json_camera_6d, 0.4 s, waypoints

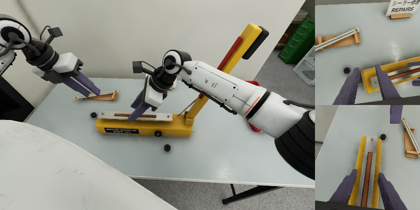R -93 26 520, -56 53 64, 4 -75 66, 52. L -254 -49 520, 28 43 86, 96 -8 -27, 40. Base. Head 29 48. Camera 521, 0 -66 -75
{"right": {"position": [-0.093, 0.026, 0.520], "rotation": [-0.828, -0.398, -0.394, 0.045, -0.749, 0.661], "gripper": 0.052}, "left": {"position": [-0.254, -0.049, 0.520], "rotation": [0.049, -0.897, 0.440, 0.959, -0.081, -0.273], "gripper": 0.040}, "base": [0.000, 0.000, 0.000], "head": [0.504, 0.844]}

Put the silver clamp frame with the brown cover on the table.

{"right": {"position": [-0.093, 0.034, 0.530], "rotation": [-0.829, -0.402, -0.389, 0.050, -0.746, 0.664], "gripper": 0.052}, "left": {"position": [-0.254, -0.049, 0.520], "rotation": [0.049, -0.897, 0.440, 0.959, -0.081, -0.273], "gripper": 0.040}, "base": [0.000, 0.000, 0.000], "head": [0.503, 0.844]}
